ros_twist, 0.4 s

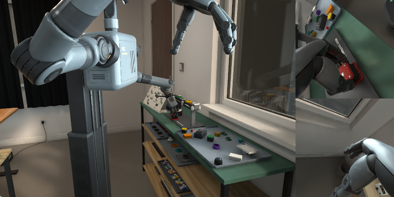R 456 -441 523, 0 0 -100, 98 -18 0, 96, tips 17 -13 122, 29 106 123, 6 107 125, -18 107 121. L 252 623 48, 18 23 -96, -50 86 11, 36, tips 17 -21 124, 26 -73 125, 6 -73 125, -14 -42 56. Base. Camera 465 -928 515, -25 94 -21, 97 26 -2

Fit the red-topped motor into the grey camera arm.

right_twist: {linear: {x: 0.000, y: 0.000, z: 0.000}, angular: {x: 0.00, y: 0.00, z: 0.00}}
right_gripper: {position: 0.096}
right_thumb: {thumb_x: 0.000, thumb_y: 0.000, thumb_z: 0.000}
right_index: {index_x: 0.000, index_y: 0.000, index_z: 0.000}
right_middle: {middle_x: 0.000, middle_y: 0.000, middle_z: 0.000}
right_ring: {ring_x: 0.000, ring_y: 0.000, ring_z: 0.000}
left_twist: {linear: {x: 0.001, y: 0.000, z: -0.010}, angular: {x: 0.00, y: 0.00, z: 0.00}}
left_gripper: {position: 0.021}
left_thumb: {thumb_x: 0.000, thumb_y: 0.000, thumb_z: 0.000}
left_index: {index_x: 0.000, index_y: 0.000, index_z: 0.000}
left_middle: {middle_x: 0.000, middle_y: 0.000, middle_z: 0.000}
left_ring: {ring_x: 0.000, ring_y: 0.000, ring_z: 0.000}
cmd_vel: {linear: {x: 0.000, y: 0.000}, angular: {z: 0.000}}
